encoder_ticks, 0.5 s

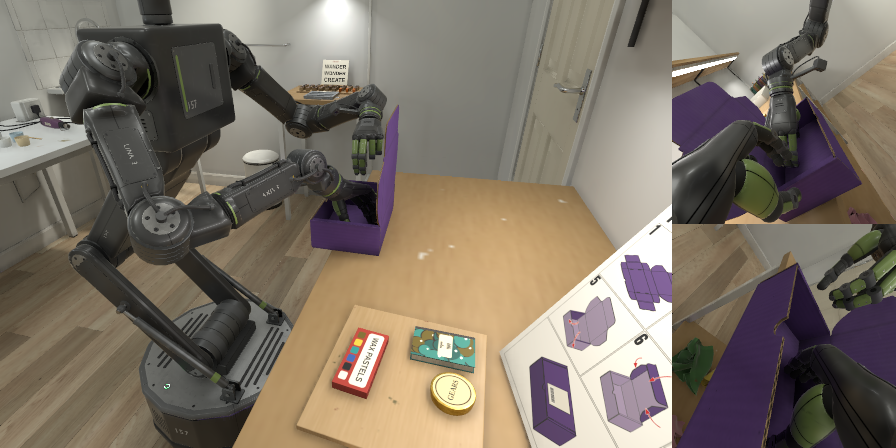R joints 41 32 -61 106 40 -54 -22, 481 -33 795, 43 -6 -90, 22 97 5, 82, tips 8 -3 123, 17 93 125, 4 94 125, -13 94 122, -28 96 107. L joints 30 35 -23 100 92 -77 -56, 448 115 879, 9 -36 -93, -6 93 -37, 34, tips 14 -22 124, 23 -71 125, 7 -71 125, -10 -40 63, -21 -38 56. Torso joints 383. Base. Camera 636 -812 1241, -24 84 -48, 97 26 -1
2518,2414,1355,3257,2509,1439,1798,82,8,-3,123,17,93,125,4,94,125,-13,94,122,-28,96,107,2392,2442,1789,3182,3092,1176,1409,34,14,-22,124,23,-71,125,7,-71,125,-10,-40,63,-21,-38,56,383,0,0,2048

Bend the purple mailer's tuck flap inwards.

2510,2412,1345,3229,2520,1455,1781,79,15,1,125,21,94,126,4,94,125,-13,94,122,-28,96,107,2293,2387,1994,3088,3304,1322,1547,48,15,-15,125,24,-78,126,7,-77,125,-10,-41,66,-21,-38,59,382,0,0,2048
